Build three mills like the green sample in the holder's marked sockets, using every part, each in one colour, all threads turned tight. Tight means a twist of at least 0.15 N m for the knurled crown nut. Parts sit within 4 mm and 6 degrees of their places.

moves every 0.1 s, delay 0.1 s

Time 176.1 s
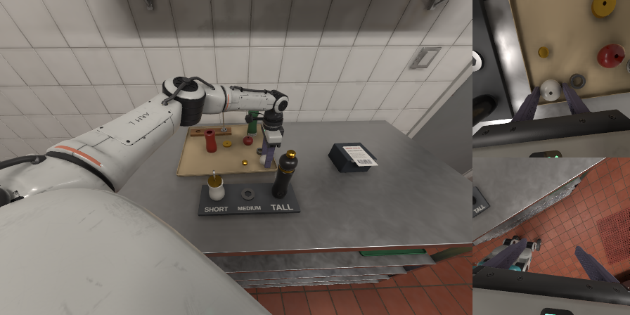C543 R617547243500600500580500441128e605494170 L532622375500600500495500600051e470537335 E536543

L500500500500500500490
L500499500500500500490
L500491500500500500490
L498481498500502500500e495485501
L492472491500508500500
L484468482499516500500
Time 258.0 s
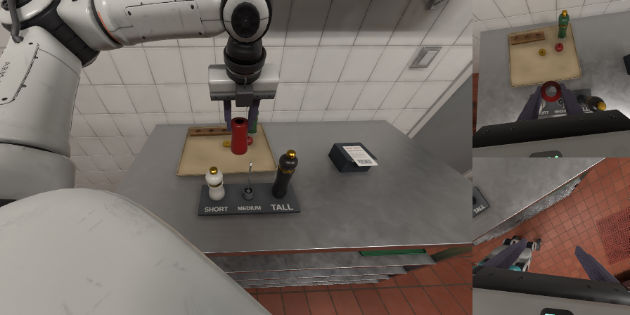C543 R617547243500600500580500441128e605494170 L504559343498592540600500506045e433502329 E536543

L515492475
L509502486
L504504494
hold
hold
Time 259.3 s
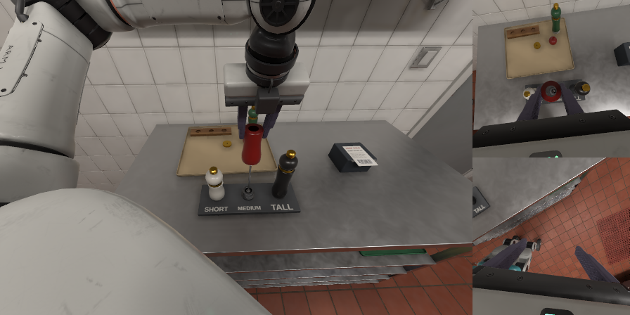C543 R617547243500600500580500441128e605494170 L509558333498592539600500506045e439500329 E536543

L500530500
L500538500e501513507
L498542500500501498500e496516507
L496541499500501496500e491518507
L495536499500500495500
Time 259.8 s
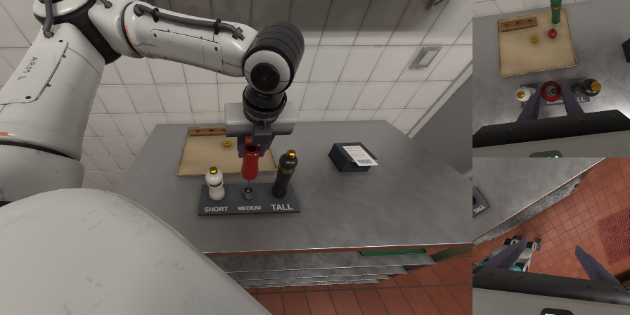C543 R617547243500600500580500441128e605494170 L509576333499592539600499505045e439506332 E536543

L496529499
L498522500499500499500
L500516500
L500513500
L500511499
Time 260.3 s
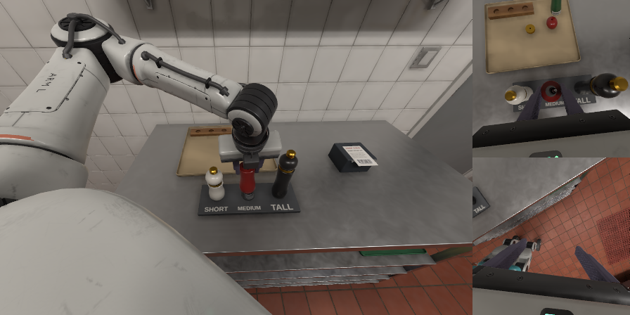C543 R617547243500600500580500441128e605494170 L507591333503592539600494505045e437514335 E536543

L500508500
L500506500
L501503499501500499500
L502501498501500498500
L503501498500500498500
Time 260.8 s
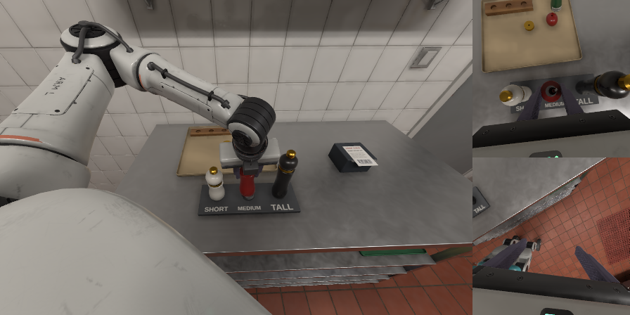C543 R617547243500600500580500441128e605494170 L507595333504592539600494505045e438516335 E536543

L503501499499500498500
L502501501
L502501502
L502501503
L500500503
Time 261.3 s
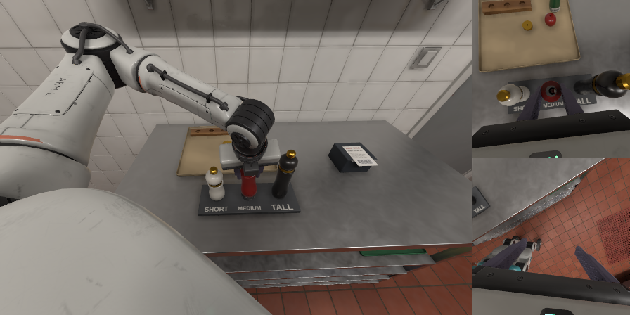C543 R617547243500600500580500441128e605494170 L508596333506592539599491505045e437516336 E536543

L500500502
L500501500501500501500
L501501499500500503500
L501502498500500504500
L501502499500500505500
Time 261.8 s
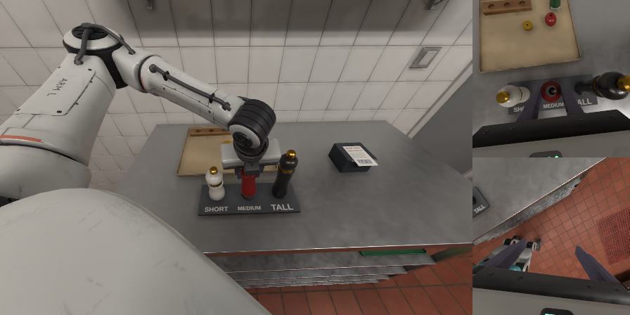C543 R617547243500600500580500441128e605494170 L508596333504592539600494505045e439516336 E536543

L502502499500500505500
hold
L500500500500500501500
hold
hold
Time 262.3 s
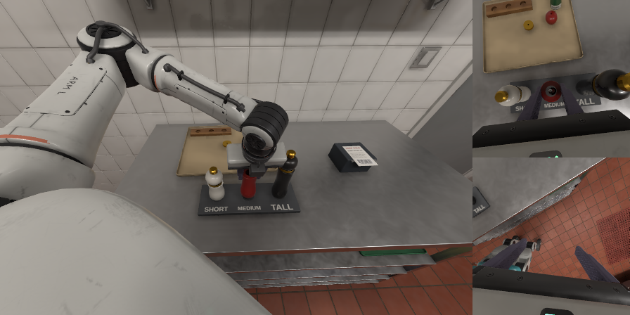C543 R617547243500600500580500441128e605494170 L509597333498592539600500505045e444516336 E536543

L500500500
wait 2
L501503500
L501505501e502499500
L501506501
L501506500
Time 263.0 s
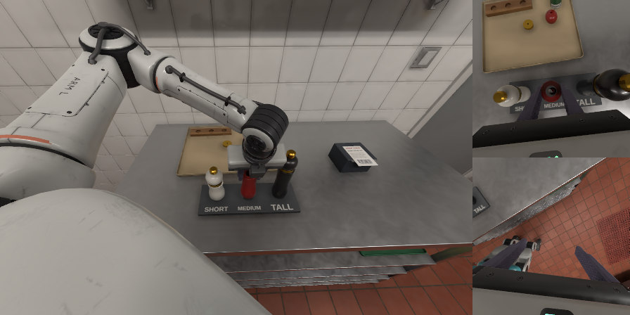C543 R617547243500600500580500441128e605494170 L509598333498592539600500505045e444516336 E536543

hold
hold
L500501500500500500515
hold
hold
hold
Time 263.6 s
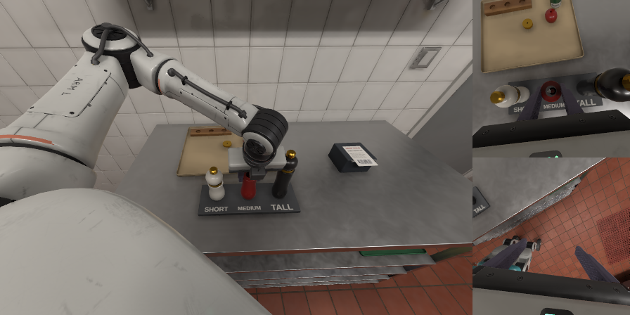C543 R617547243500600500580500441128e605494170 L509600333498592539600500505045e445516336 E536543

hold
hold
L499499500
L499491500
L500480501
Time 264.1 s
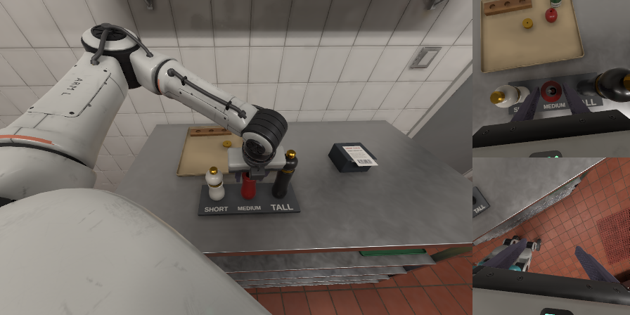C543 R617547243500600500580500441128e605494170 L509600333498592539600500505060e445517336 E536543

L499469505
L496465513
L492477528
L488494541
L486507546e477509499
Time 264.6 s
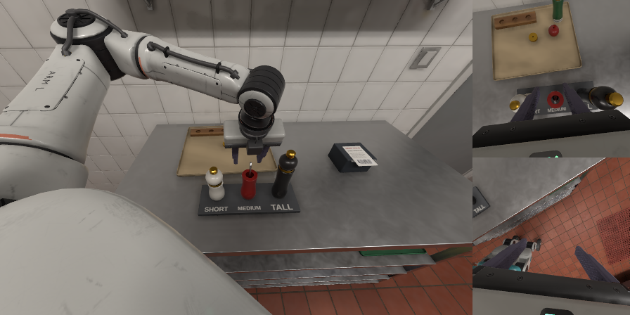C543 R617547243500600500580500441128e605494170 L507586342498592539600500505060e437512334 E536543

L486514547e481510499
L486516546
L486517546
L486516547
L486516546
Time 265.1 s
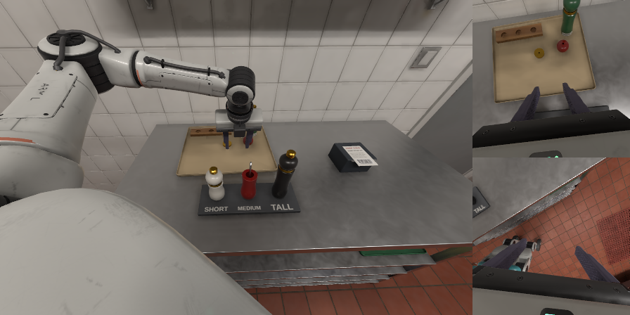C543 R617547243500600500580500441128e605494170 L499594368498592538600500505060e427519334 E536543

L487516546
L487516546e501508502
L487516546e503506502
L487515546
L488515543
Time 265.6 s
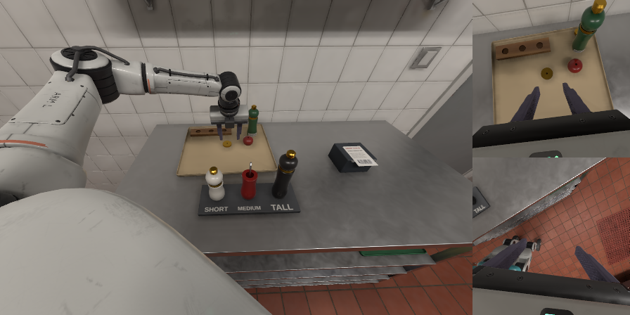C543 R617547243500600500580500441128e605494170 L492603393498592538600500506060e427524335 E536543

L490515537
L494515524
L498513512
L500507505
L501502501
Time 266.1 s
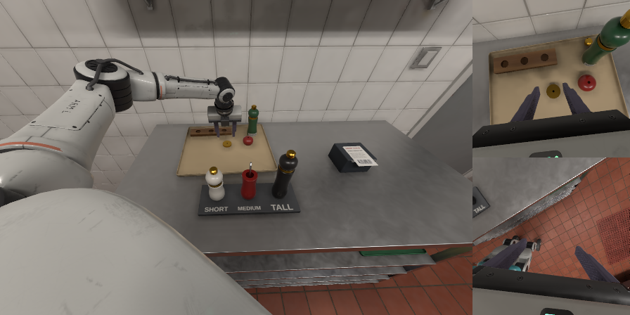C543 R617547243500600500580500441128e605494170 L487610408498592539600500505060e431530337 E536543

hold
hold
hold
L502508499500500500497
L502516499
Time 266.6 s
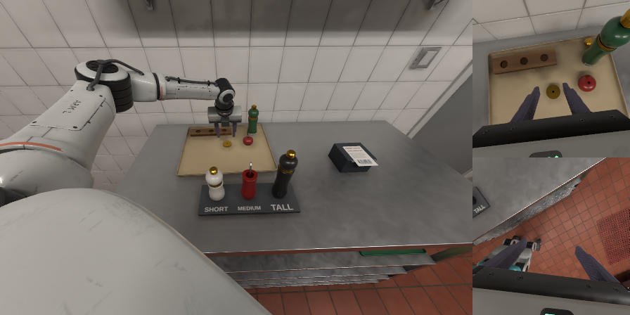C543 R617547243500600500580500441128e605494170 L488611408498592539600500505060e431530337 E536543

L501520500
L501519500
L501516499
L500511500
L500506500
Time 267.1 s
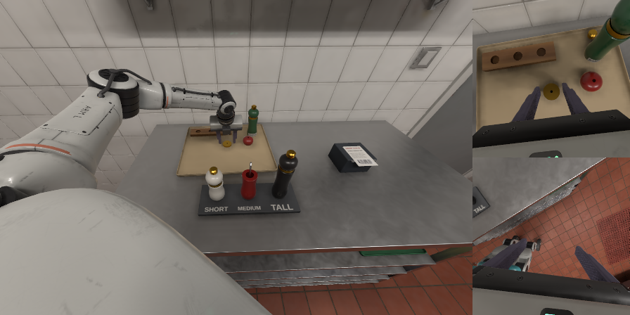C543 R617547243500600500580500441128e605494170 L488621407498592539600500505057e433534338 E536543

L500502500
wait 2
L500500500500500500460
L500500500500500500460
L500500500500500500460
L500500500500500500460
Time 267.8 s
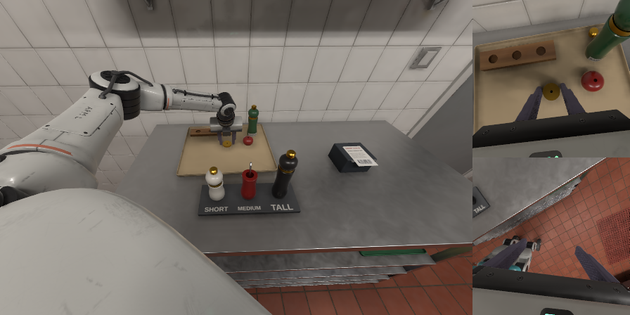C543 R617547243500600500580500441128e605494170 L488622407498592539600500505044e434535338 E536543

L500500500500500500490
L500500500500500500490
L500495499500500500490e501493500
L500486498e498489499
L503476490e493487498
L506471476e486487496
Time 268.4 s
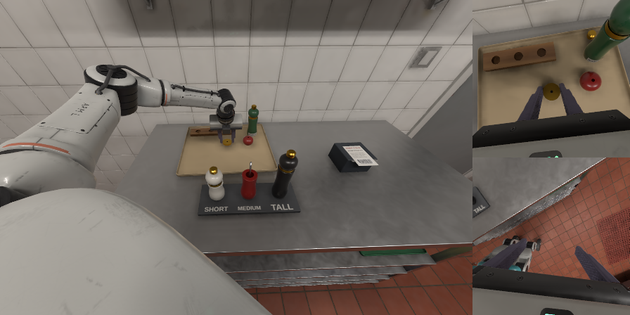C543 R617547243500600500580500441128e605494170 L489617406498592539600500505044e433532337 E536543

L509470465e485486495
L510470459e487486495
L510471458e490485495
L510471458
L510471457
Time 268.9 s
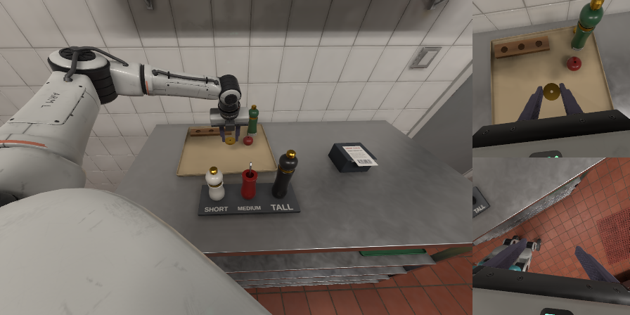C543 R617547243500600500580500441128e605494170 L493601386498592540600500505044e426524335 E536543

L511471457
L511471457
L511471457
L511471457
L511470457e510480497
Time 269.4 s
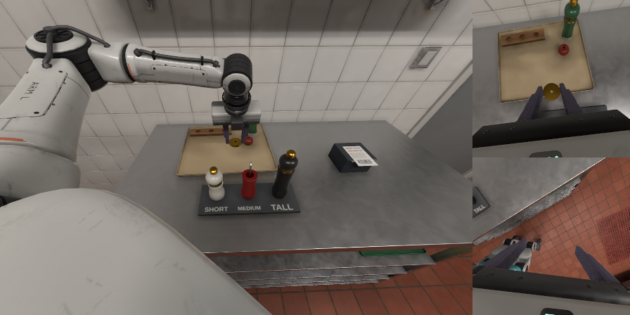C543 R617547243500600500580500441128e605494170 L499585363498592540600500505044e425518333 E536543

L510471458e512479496
L510474461e513481496
L508482468
L506494478
L503501488
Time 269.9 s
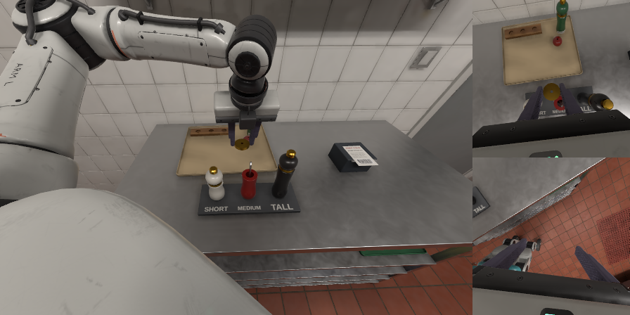C543 R617547243500600500580500441128e605494170 L503572343498592540600500505044e431508331 E536543

hold
hold
hold
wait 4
L503501495
L507501490
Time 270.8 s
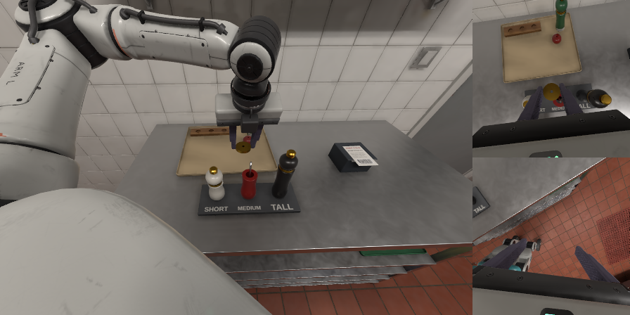C543 R617547243500600500580500441128e605493170 L504573341498592539600500505044e432507331 E536543

L508501488
L508502488
L507504489
L506504491
L505505493
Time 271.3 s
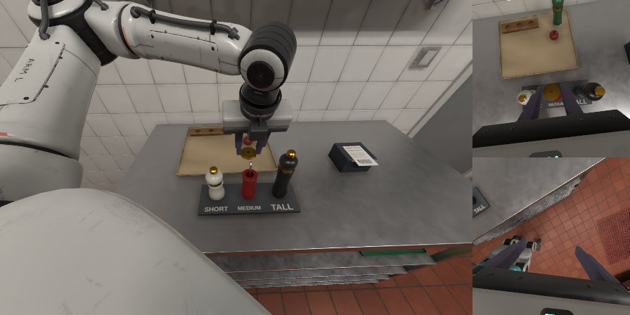C543 R617547243500600500580500441128e605493170 L508574335498592539600500505044e438506332 E536543

L504505495
L502505498
L500505500
L499505500
L500504500
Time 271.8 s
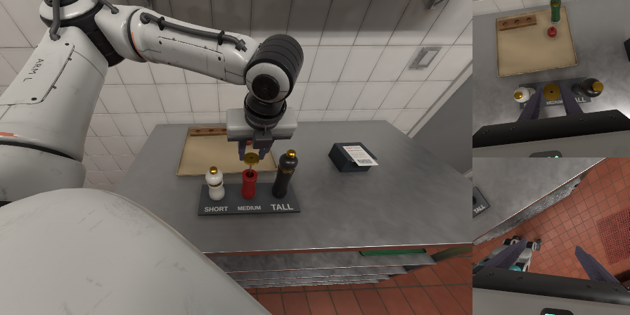C543 R617547243500600500580500441128e605493170 L509577333498592539600500505044e441506332 E536543

L500504500
L500505500
hold
hold
hold
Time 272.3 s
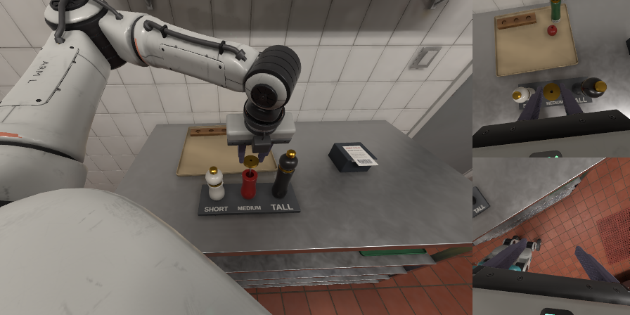C543 R617547243500600500580500441128e605493170 L509579333498592539600500505044e441507333 E536543

L500508500e501501501
L500517500e502503502
L500522500
L500522500
L500517500
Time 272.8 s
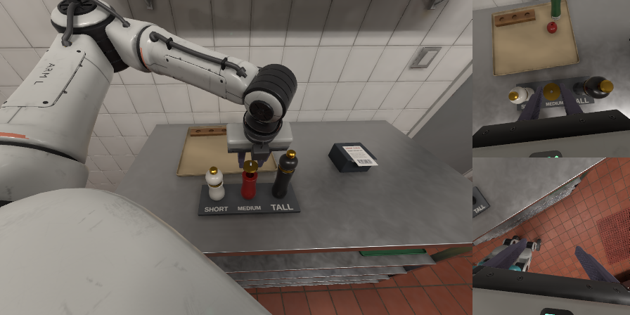C543 R617547243500600500580500441128e605494170 L509586333498592539600500505044e442509334 E536543

L500513499
L500509499
L500507500
L500504500
hold
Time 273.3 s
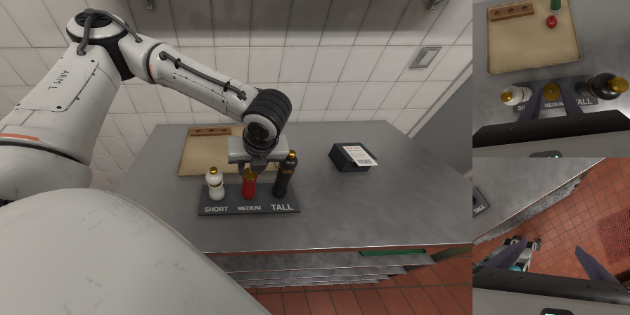C543 R617547243500600500580500441128e605494170 L509593333498592539600500505044e443513335 E536543

hold
L500502500499500500522
hold
hold
hold
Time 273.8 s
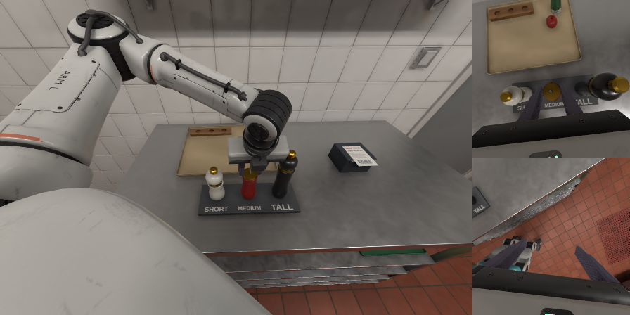C543 R617547243500600500580500441128e605494170 L509593333498592539600500505052e443513335 E536543

hold
hold
L500499501
L500494505
L500490511
L501497525
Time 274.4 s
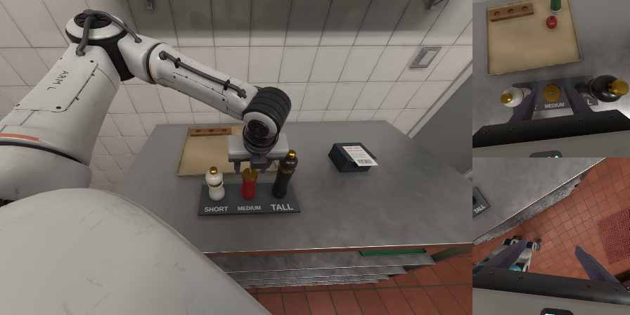C543 R617547243500600500580500441128e605494170 L509591335498592539600500505066e443513335 E536543

L502506539
L502511547e493508502
L503512549
L503511549
L503511549
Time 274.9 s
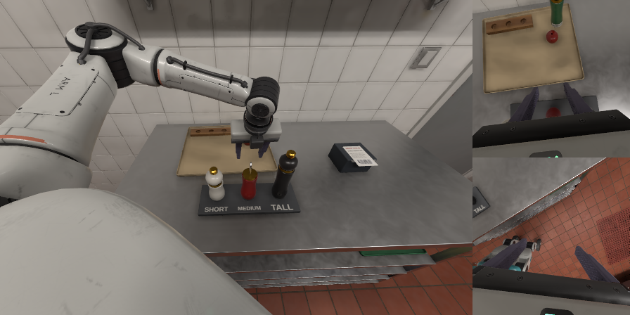C543 R617547243500600500580500441128e605494170 L511596357497592538600500506066e439516336 E536543

L503512550
L503512550
L503511549e511507502
L504511549
L504511549
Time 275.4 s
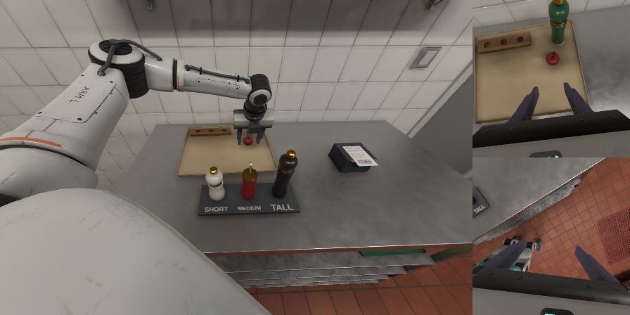C543 R617547243500600500580500441128e605494170 L512602385497592538600501506066e443522337 E536543

L503512549
L504512546
L504512540
L503512526
L502511514
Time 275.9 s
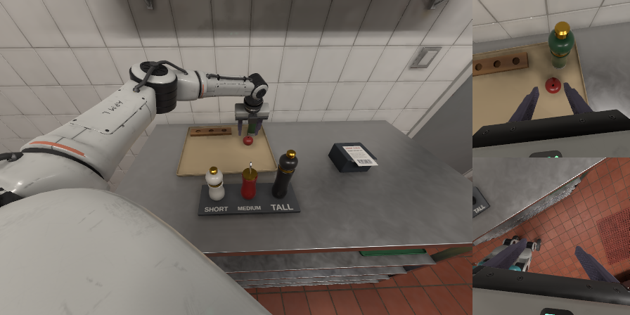C543 R617547243500600500580500441128e605494170 L513609409497593538600501506066e456531338 E536543

L502507505
hold
L501500500
hold
hold
hold
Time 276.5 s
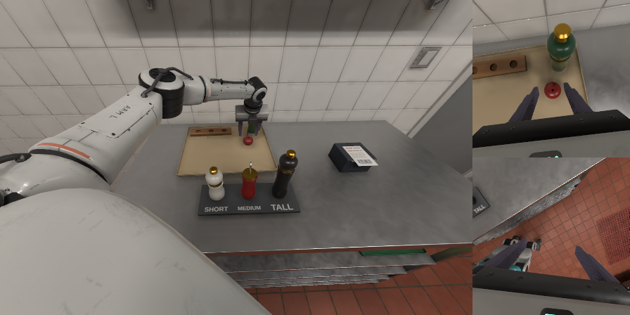C543 R617547243500600500580500441128e605494170 L514611411498592539600500505066e459534338 E536543

L501508500
L501516500
L501521500
L500519500
L500516500e503506499
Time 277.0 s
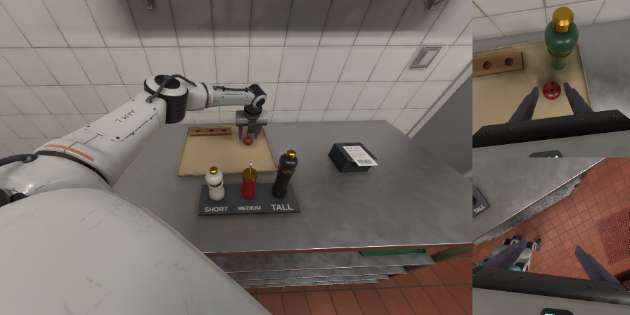C543 R617547243500600500580500441128e605494170 L514618411498592538600500505066e460537338 E536543

L500511500e502503499
L500506500e501500499
hold
hold
hold
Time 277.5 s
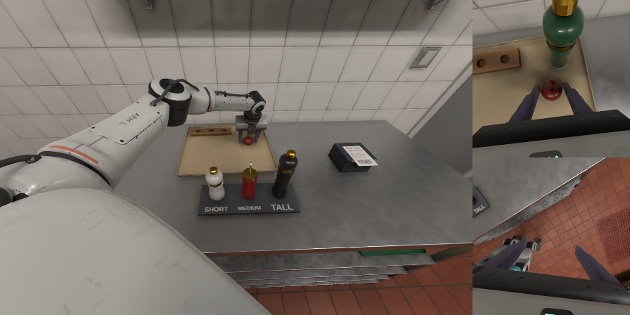C543 R617547243500600500580500441128e605494170 L514622411498592539600500505066e461539337 E536543

L500500500500500500460
L500500500500500500460
L500500500500500500460
hold
L500500500500500500460
L500500500500500500490
L500499500500500500490
L500491498500500500490
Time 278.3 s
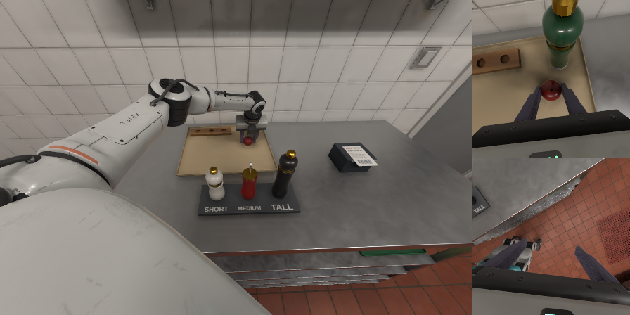C543 R617547243500600500580500441128e605494170 L514622411498592539600500505052e461539337 E536543

L499480494
L497473481
L495471467
L494470459
L494471455
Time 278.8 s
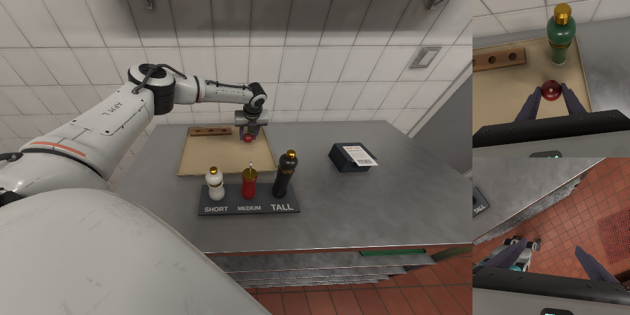C543 R617547243500600500580500441128e605494170 L513611403498592539600500505052e452530338 E536543

L494472454e476478496
L494471454e479479495
L493471454e482483495
L493471455e484483494
L493472455
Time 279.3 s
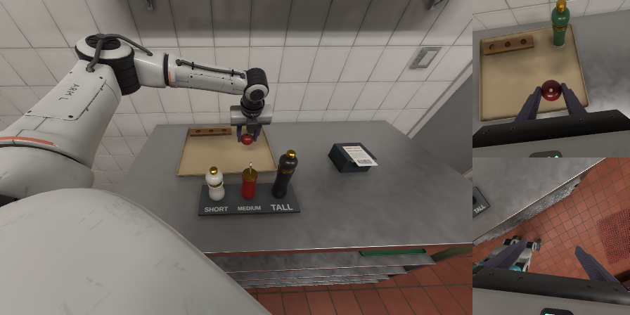C543 R617547243500600500580500441128e605494170 L510595378499592540600499505052e438519336 E536543

L494471454
L494471454
L494471455
L494473457e498482493
L495477460
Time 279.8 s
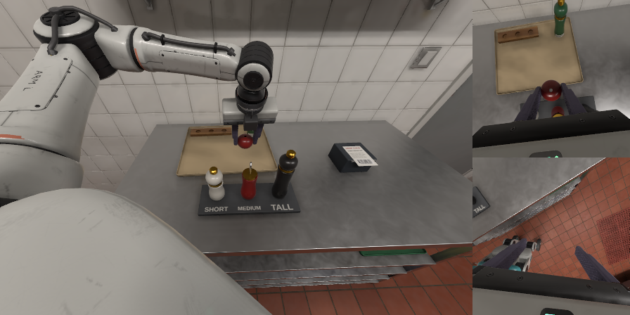C543 R617547243500600500580500441128e605494170 L506579354499592540600499505052e432511333 E536543

L496488471
L498499482
L499502492
hold
hold
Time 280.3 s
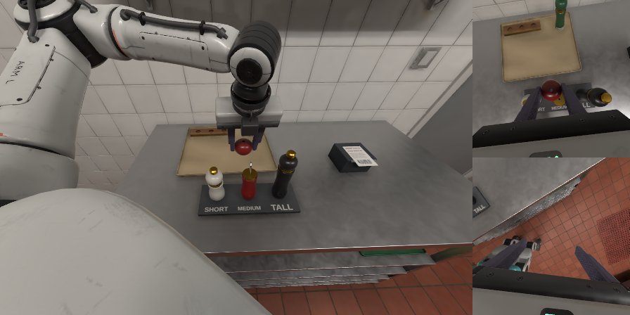C543 R617548243500600500580500441128e605494170 L504574340498592539600500505052e432507331 E536543

hold
hold
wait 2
L504501495
L507501491
L508501489
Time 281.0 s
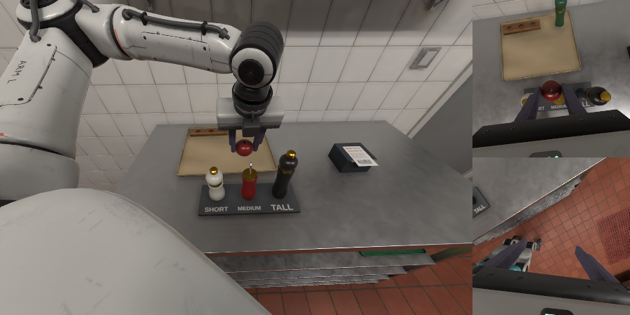C543 R617547243500600500580500441128e605494170 L505574339498592539600500505052e433506331 E536543

L508502488
L507503489
L506504491
L505505493
L504505495
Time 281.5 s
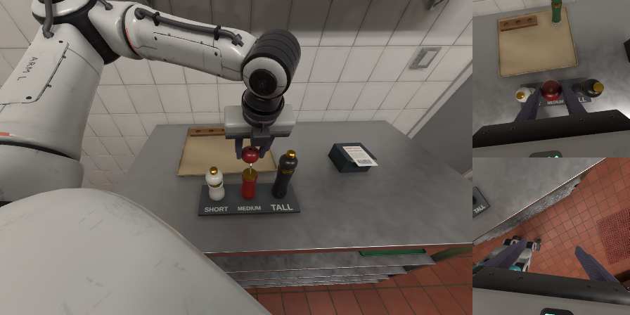C543 R617548243500600500580500441128e605494170 L509576333498592539600500505052e439505332 E536543

L502505498
L500505500
L500505500
L500506500e500499499
L500506500
